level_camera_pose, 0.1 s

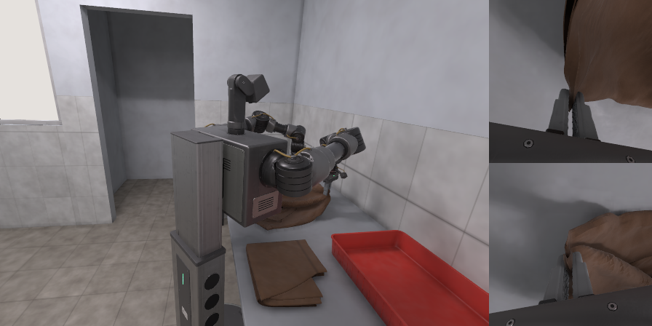R 464 514 1150, -1 100 3, -75 1 -66, 7. L 324 510 1327, 1 100 1, -75 1 -66, 7. Base. Camera 638, 1 30 95, 100 -4 0
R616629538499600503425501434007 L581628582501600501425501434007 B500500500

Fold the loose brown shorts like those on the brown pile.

R616619537500600504425502434004 L580617581502600501425502434005
